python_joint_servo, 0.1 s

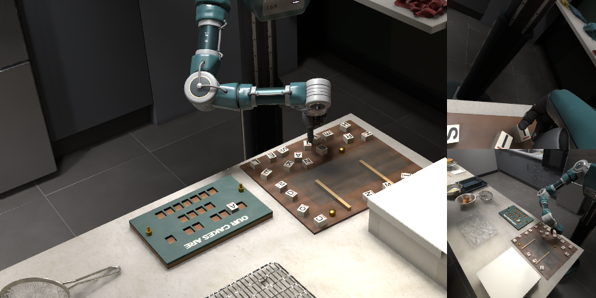R joints 41 25 -68 99 83 -98 -95, 329 6 65, 1 0 -100, -95 30 -1, 25, tips 15 19 124, 15 74 126, 6 43 74, -10 40 66, -21 39 59. Torso joints 889. Base. Camera 1990 -693 1268, -80 21 -57, 30 95 -7
arm.servo_j([0.719, 0.432, -1.185, 1.723, 1.455, -1.708, -1.659])
arm.gripper.move(0.025)
arm.move_thumb(0.015, 0.019, 0.124)
arm.move_index(0.015, 0.074, 0.126)
arm.move_middle(0.006, 0.043, 0.074)
arm.move_ring(-0.010, 0.040, 0.066)
arm.move_little(-0.021, 0.039, 0.059)
torso.move(0.889)
base.move(0.000, 0.000, 0.000)

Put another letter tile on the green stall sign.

arm.servo_j([0.716, 0.433, -1.186, 1.721, 1.452, -1.704, -1.662])
arm.gripper.move(0.024)
arm.move_thumb(0.015, 0.020, 0.124)
arm.move_middle(0.006, 0.044, 0.074)
arm.move_ring(-0.010, 0.041, 0.065)
